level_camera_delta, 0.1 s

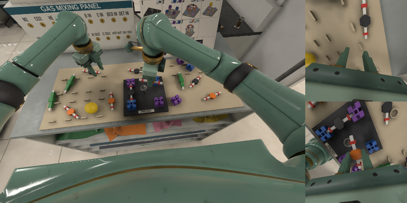R -7 397 317, -5 100 3, 16 -2 99, 28. L -267 437 410, -1 100 -1, 48 1 88, 38. Base. Camera 1389, 0 88 48, 100 0 0

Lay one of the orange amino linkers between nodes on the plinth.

R484510455499480501472 L458508527501472500500 B500500500
